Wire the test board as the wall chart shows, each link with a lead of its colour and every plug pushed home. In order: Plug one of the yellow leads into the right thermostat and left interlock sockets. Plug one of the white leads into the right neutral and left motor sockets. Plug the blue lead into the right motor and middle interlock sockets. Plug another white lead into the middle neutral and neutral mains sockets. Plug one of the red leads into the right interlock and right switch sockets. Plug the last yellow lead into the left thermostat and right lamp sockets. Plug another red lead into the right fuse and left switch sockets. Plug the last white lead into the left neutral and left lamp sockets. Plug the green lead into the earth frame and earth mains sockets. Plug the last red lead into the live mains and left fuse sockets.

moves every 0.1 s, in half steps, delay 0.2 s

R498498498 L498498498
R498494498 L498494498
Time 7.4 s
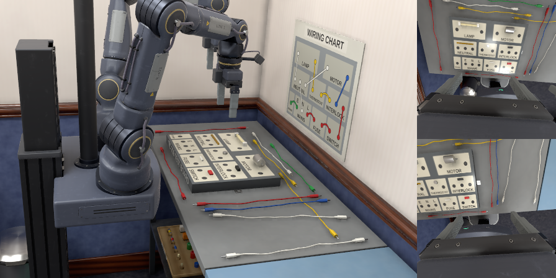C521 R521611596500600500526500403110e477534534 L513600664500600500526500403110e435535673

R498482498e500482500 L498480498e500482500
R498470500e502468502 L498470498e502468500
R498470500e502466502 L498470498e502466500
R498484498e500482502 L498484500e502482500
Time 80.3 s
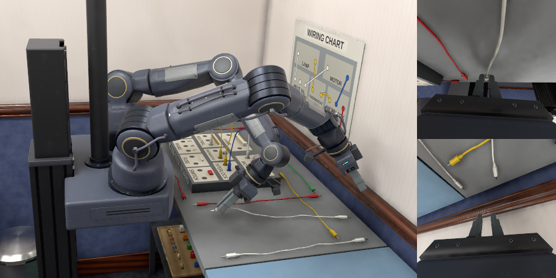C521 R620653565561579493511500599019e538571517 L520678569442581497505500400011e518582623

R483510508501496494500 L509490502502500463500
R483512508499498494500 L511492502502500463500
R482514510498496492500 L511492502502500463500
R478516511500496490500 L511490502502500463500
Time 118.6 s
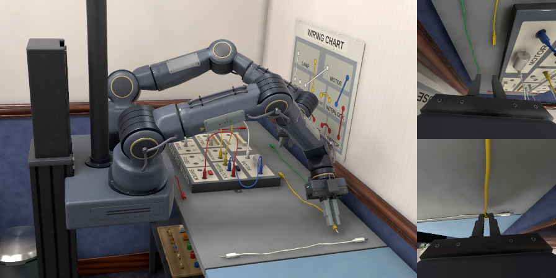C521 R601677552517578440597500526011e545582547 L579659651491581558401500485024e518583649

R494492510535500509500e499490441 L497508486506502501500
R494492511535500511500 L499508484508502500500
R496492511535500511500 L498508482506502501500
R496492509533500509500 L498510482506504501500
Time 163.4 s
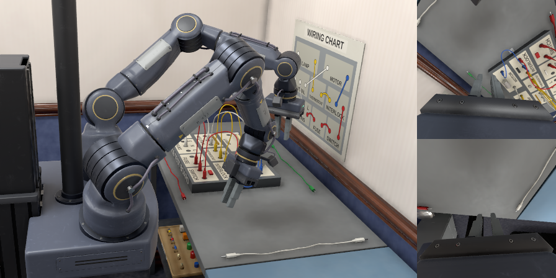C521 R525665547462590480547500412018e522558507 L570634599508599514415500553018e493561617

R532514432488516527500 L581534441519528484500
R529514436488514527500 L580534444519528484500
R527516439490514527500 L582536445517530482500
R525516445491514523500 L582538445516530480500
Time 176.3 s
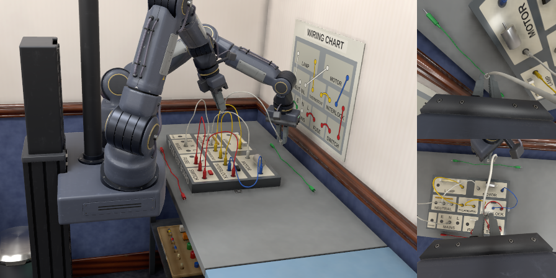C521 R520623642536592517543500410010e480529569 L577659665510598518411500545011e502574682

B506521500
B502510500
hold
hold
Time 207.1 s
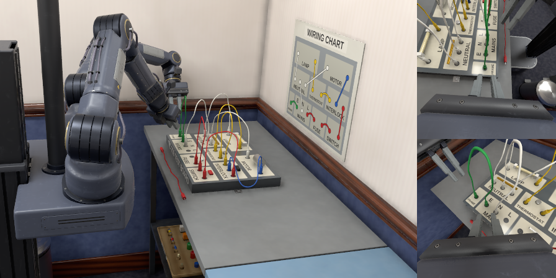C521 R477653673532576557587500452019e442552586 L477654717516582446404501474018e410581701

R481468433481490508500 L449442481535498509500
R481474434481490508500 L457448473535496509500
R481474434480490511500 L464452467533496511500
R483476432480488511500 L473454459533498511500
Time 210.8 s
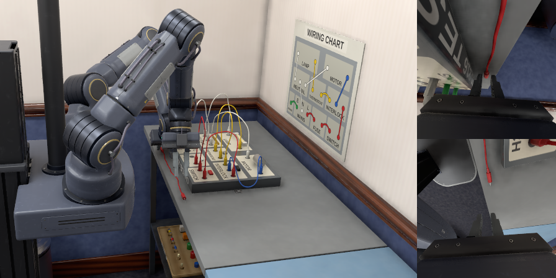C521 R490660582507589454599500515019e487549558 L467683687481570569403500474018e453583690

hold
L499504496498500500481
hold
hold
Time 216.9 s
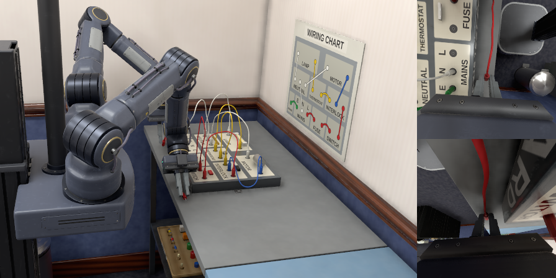C521 R493680593518570431597500525011e485574586 L469672676506598480404500473010e403566693

R488400484513508503500e504420434 L477456460496488499500
R483402477517510504500 L482456463496486499500
R478412474524514505500 L489458468493486497500
R474428477528518504500 L497462476493486497500
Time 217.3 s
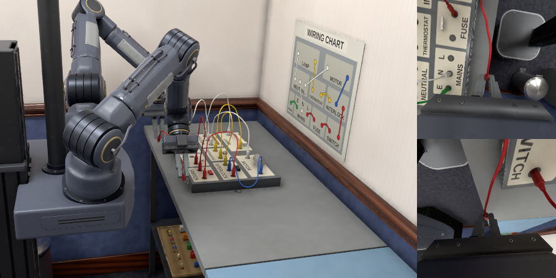C521 R491660591514575436598500521011e485557572 L465664668508597479406500465010e399556685

R475448481529520504500 L503472485493488497500
R477458489531520503500 L507476492493488497500
R481466496529520502500 L508480498495488497500e487498497
R485470505529522502500 L508482500495488495500
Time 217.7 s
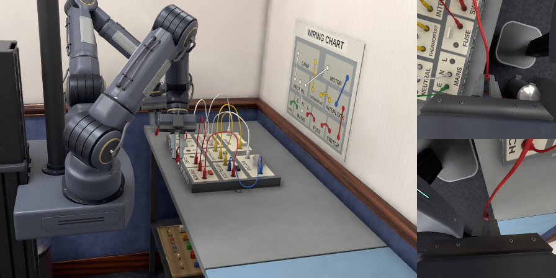C521 R486646587504588452600500508011e483543552 L465656664513596475411500455010e395551680

R489472517529522500500 L511482502493488495500
R492472530528522498500 L513482503493488495500
R495472540528524498500 L511482506493488495500
R499472549528526496500 L510484506493488495500
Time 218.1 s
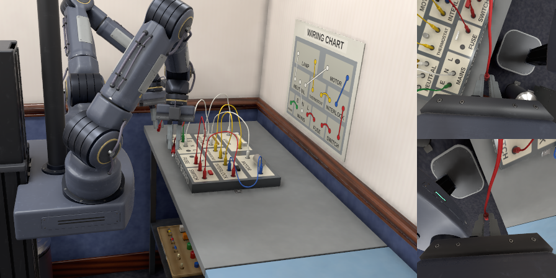C521 R483639589498596473600500491011e480537541 L467652665518594472415500447010e393551680

R501472559527526494500 L510484508493486495500
R501474567525526494500 L512484508495486495500
R502474573525526492500 L512484510494486493500
R500476574525524490500 L514482509492486493500
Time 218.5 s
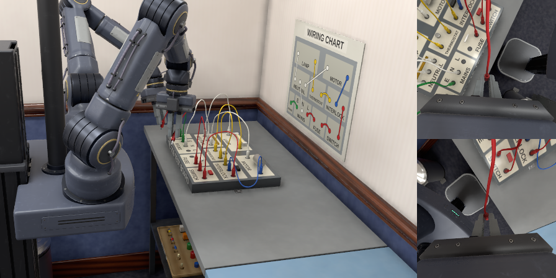C521 R483633602498600493596500472011e477535539 L470649667524592469421500439010e390552679

R497478572524524489500 L512482510492486493500
R497480570524524489500 L512484510494486493500
R494480567524524487500 L512484510494486493500
R494482567526524486500 L512482510494486493500
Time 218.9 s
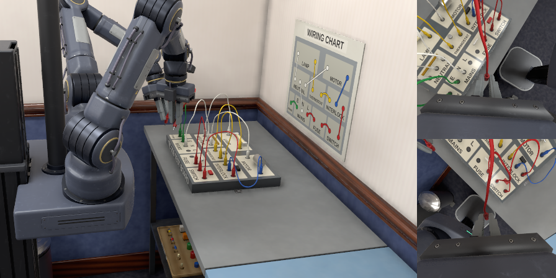C521 R483628618505599511589500455011e473534543 L473646669532589467428500431010e388553679

R495486562523524485500 L512482508494486491500
R499492560523526483500 L514484507494486491500
R503496559522524481500 L512484510492486493500
R510502555522524481500 L512484510494486493500
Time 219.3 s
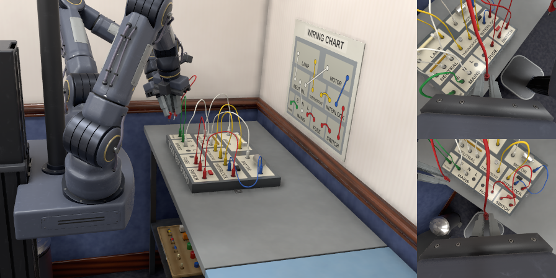C521 R483625633519595526579500439011e465533550 L476642672540585467436501424010e385553679

R517510551520524481500 L514484509496486491500
R525522550518524480500 L514484509494484491500
R533536548518524478500 L514484509494482491500
R538556541516522480500e444540582 L515488505496482491500
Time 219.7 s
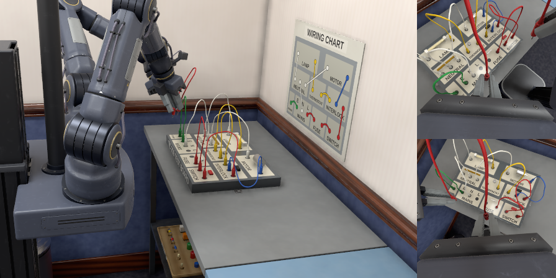C521 R486627646538586534566501425011e454535562 L479639674549581468445500417010e383554679

R536578533515518482500e444556588 L518490498496482491500
R531592522511514485500e442566589 L516492490496484493500
R521598514506510490500 L515494486497486495500
R513596505503506493500 L513496485499486494500
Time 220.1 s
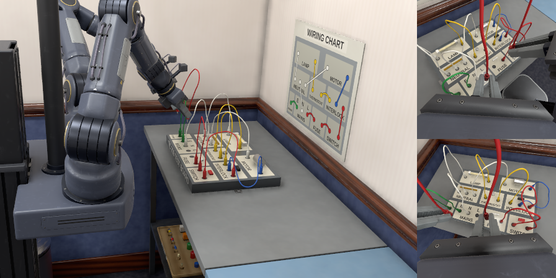C521 R494641655555575536554501416011e442546580 L483637675558577472456500410011e382554677

R508590500 L512500481499490496500
R502572500502502498500 L509498484499494496500
R500550498
R499530496 L499498496500498500500
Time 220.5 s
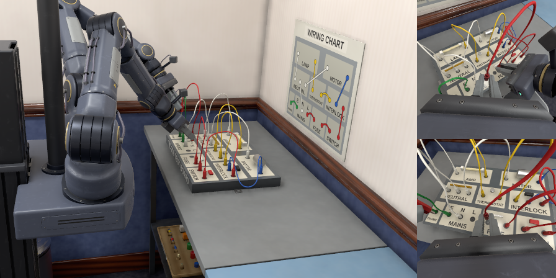C521 R497662657560572535551500414011e433562594 L486637672563574476464500407011e383552676

R499512496
hold
hold
hold
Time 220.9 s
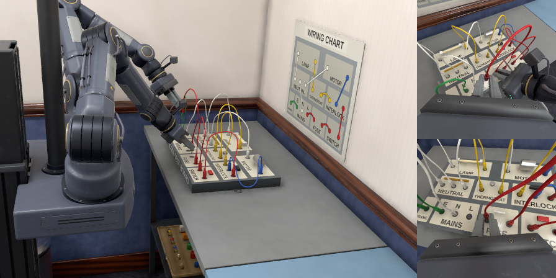C521 R497668657560572535550500414011e430566596 L486637672563574477466500406010e383552676

R500504498
R502510498
R502512498
R500510498
R500508498
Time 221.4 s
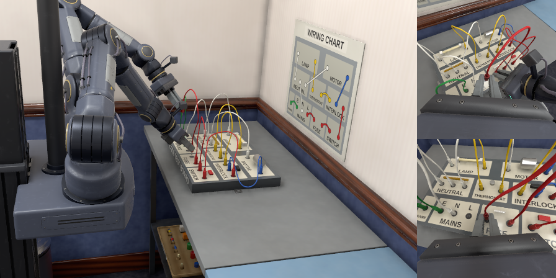C521 R497669657560572535550500414011e430567597 L486637672563574477466500406010e383552676

R500506498
R500504498
hold
hold
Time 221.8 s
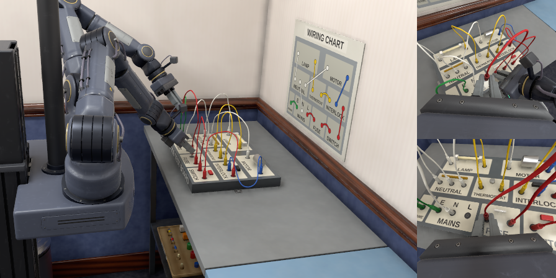C521 R497671657560572535550500414011e429569598 L486637672563574477466500406010e383552676

R498510498
R498518498
R498524498
R500526498
R500528498
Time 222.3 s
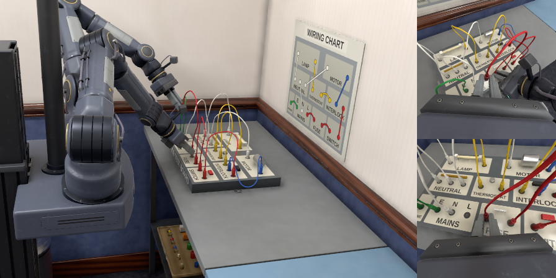C521 R497672657561571535550500414011e427571598 L486637672563574477466500406010e383552676

R500524498
L502500500
hold
hold
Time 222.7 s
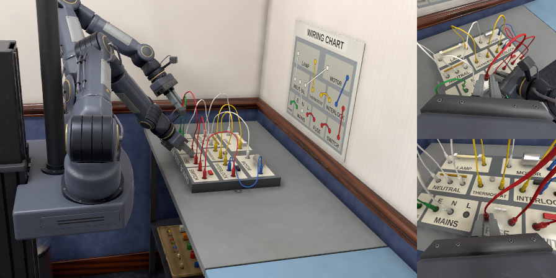C521 R497673657562570536550500413011e425573599 L486637672563574477466500406010e383552676

hold
R498512498499498504500
R500500498500498502510
R498498498500500502508
hold
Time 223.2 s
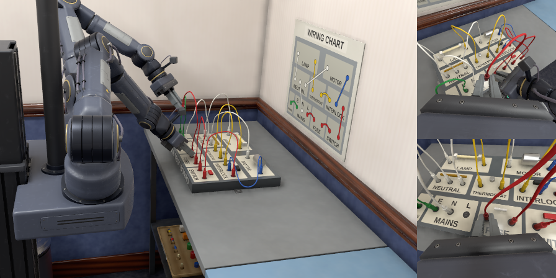C521 R497673657562570536550500414011e424574599 L486637672563574477466500406010e383552676

hold
hold
hold
R499496496
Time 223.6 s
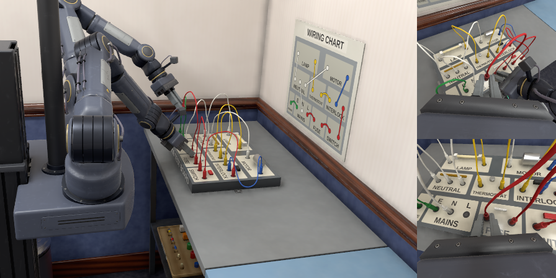C521 R497673657561570536550501413019e425573599 L486637672563574477466500406010e383552676

R487484488
R473468481
R459452474 L498496500
R451438472e484434454 L499492506
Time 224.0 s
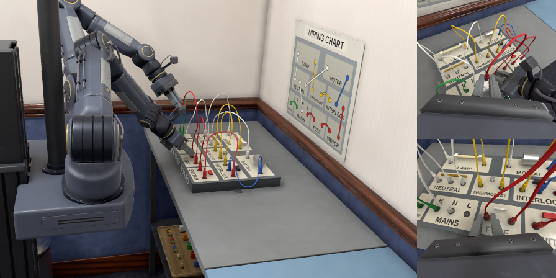C521 R495671656561571536550501414019e422569597 L486637672563574477466500406010e383552676

R455420481498498500500e519414445 L500480518
R466404493497494503500 L503470532500500498500
R483398508495494507500 L503470534500498498500
R496396519496492509500 L503474530500498498500
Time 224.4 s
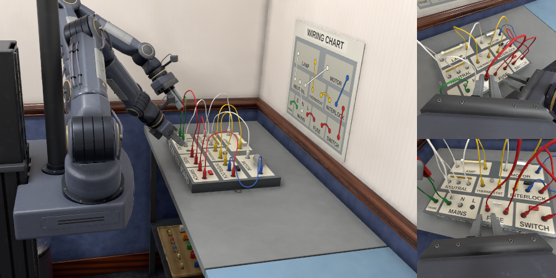C521 R485656652560571536551500414019e425552585 L487634675563574477466500406010e382552676

R505392523495490507500 L501478524500498498500
R509398514495490507500 L501484514500496498500
R508420482497490503500 L502500491500490500500
R507442447500490498500 L505518466500484500500
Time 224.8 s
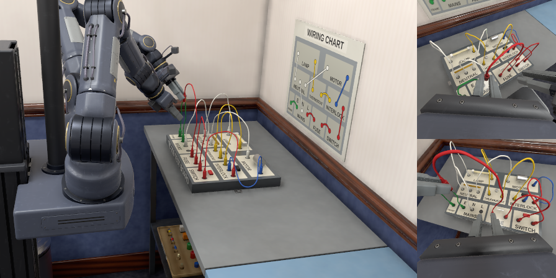C521 R485633656554576538557501418019e443539571 L487629682565573477467500406011e381553676

R506472435503490495500 L496536437502480500500
R507494441505492495500 L491550420502478500500
R509502467505494495500 L494554436500478500500
R510498490503494497500 L503554456498480500500
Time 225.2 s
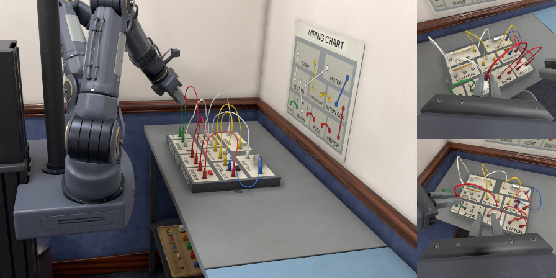C521 R487623645551575542563500422019e443532558 L487635673567573486479501402011e385546671

R507502503502494498500 L512556479500482498500
R500512508502494498500 L524560505500484498500
R489520515 L528566527500486500500
R482526520502496498500 L523574528e555560566
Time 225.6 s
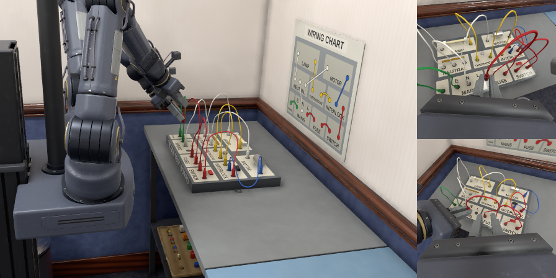C521 R488624644551573546567500425019e442532559 L489647665569572496494500400011e399547677

R479526525 L512576516502496500500
R482518518500498500500 L503564505
R491506506 L500544500
L500524498
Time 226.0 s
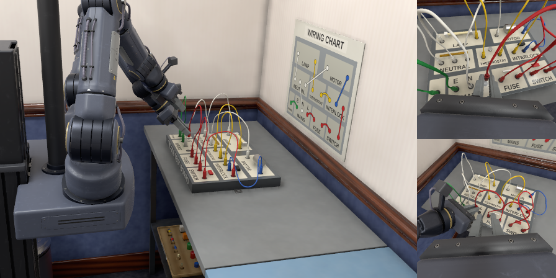C521 R485629649551572548569500427019e438535565 L493663670570572500499500400011e409561690

hold
hold
L499498496
hold
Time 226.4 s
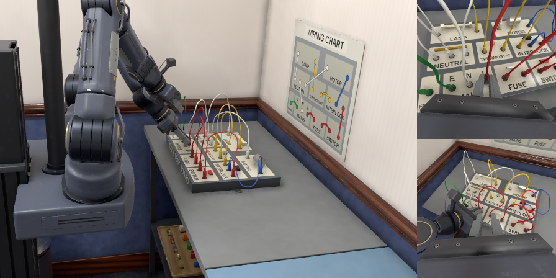C521 R484630649550572548569500427019e438535565 L493668670570572500500500400011e410564692

R500500498 L497500497
L497504497
L497510497
L497510497
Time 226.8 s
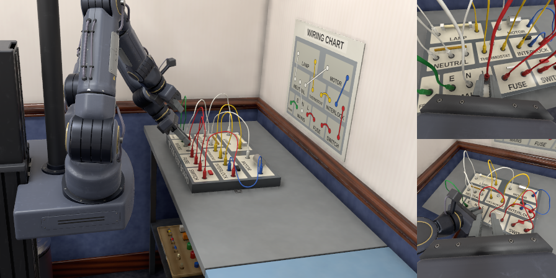C521 R484630649550572548569500427019e438535565 L493668670570572500500500400011e410565693

L498508498
L498508498
L500508498
hold
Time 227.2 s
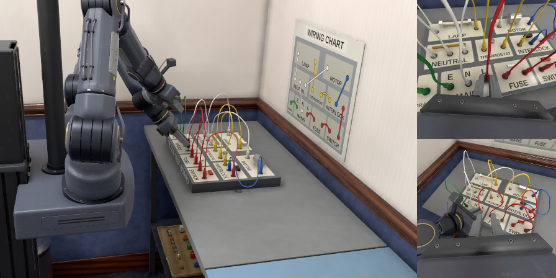C521 R484630649550572548569500427019e438535565 L493671670570572500499500400011e411567694

L500502498498500502500
hold
hold
L497506497
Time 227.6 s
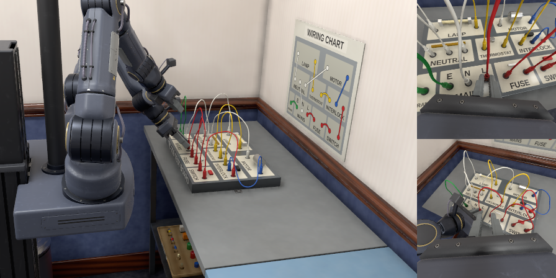C521 R484630649550572548569500427019e438535565 L493672670569572499500500400011e411568695

L497514497
L497520497
L497524497
L497522497
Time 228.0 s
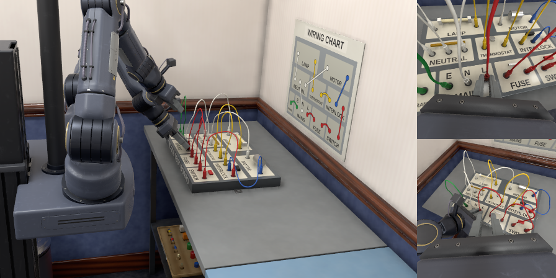C521 R484630649550572548569500427019e438535565 L493673670570572500500500400011e411570696

L497526497
hold
L497526497
hold
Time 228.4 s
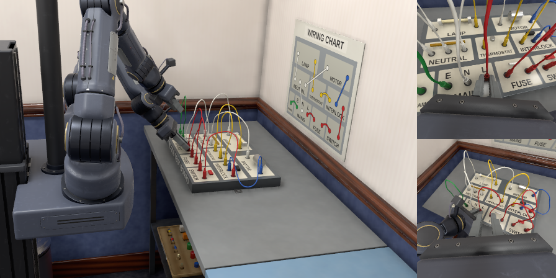C521 R484630649550572548569500427019e438535566 L493674670572570500500501400011e410573697

hold
L497512497499498504500
L498500498500498502510
L499498496500500502508
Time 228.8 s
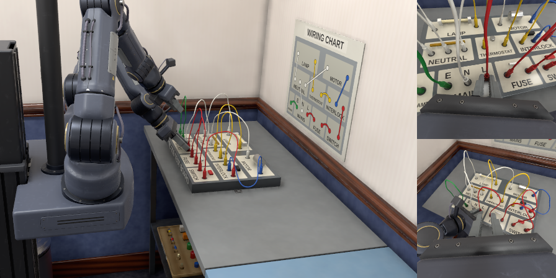C521 R484630649550572548569500427019e438535566 L493674670572569500500501400011e409573697

hold
hold
hold
hold
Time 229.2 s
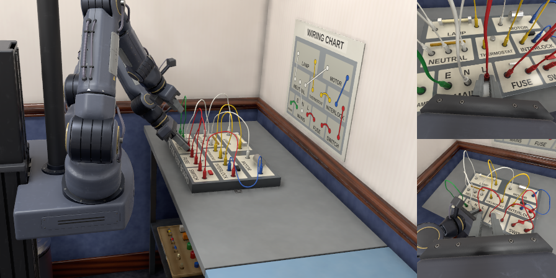C521 R484630649550572548569500427019e438535565 L493674670571570500500501400021e410572697

L496496499
L484484500
L471470498
R497498497 L454456498
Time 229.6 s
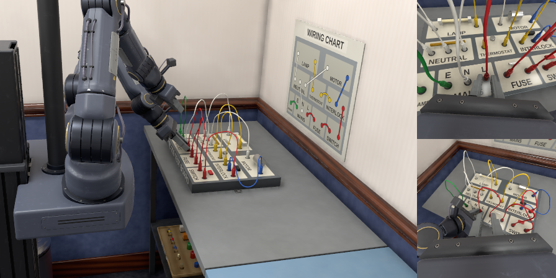C521 R484630649550572548569500427019e438535565 L492673670571570500500501400019e409570696

R497496497 L445442500
R499490494500498500500 L446426508500498502500
R500482492500496500500 L458414515499498506500
R500482492500494500500 L481410525499498513500
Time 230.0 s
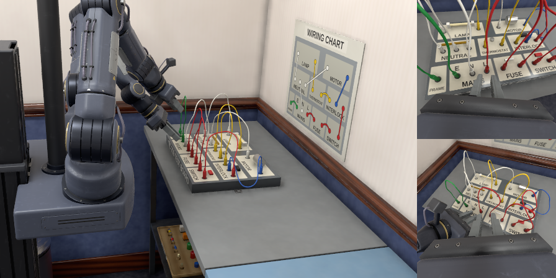C521 R484629649550572548569500428019e439535564 L481660671571571501501501400019e394557685

R499486494 L501410533500496518500
R499488496500496500500 L520414536500496520500
R499488496500496500500 L532418536498494521500e543442425
R500488498500496502500 L541422526498494521500
